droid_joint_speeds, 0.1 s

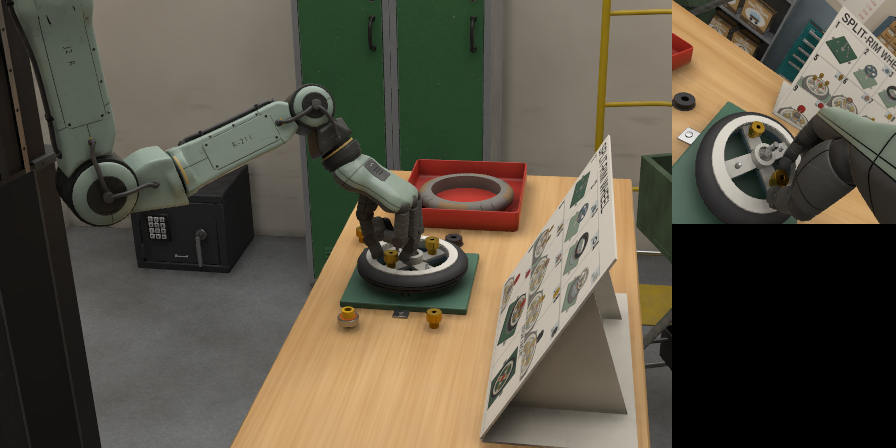R joints -54 -2 107 -28 -80 48, 409 321 71, 0 -1 -100, 100 8 -1, 13, tips 20 33 149, 21 79 150, 8 52 90, -13 48 79. Torso joints 828. Camera 1049 -1080 804, -42 81 -41, 89 45 -5

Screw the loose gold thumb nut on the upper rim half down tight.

[0.38, -0.12, 0.13, 0.76, 0.48, -1.45, 0.88, 0.000, 0.000, 0.000, 0.000, 0.000, 0.000, 0.000, 0.000, 0.000, 0.000, 0.000, 0.000, 0.000]
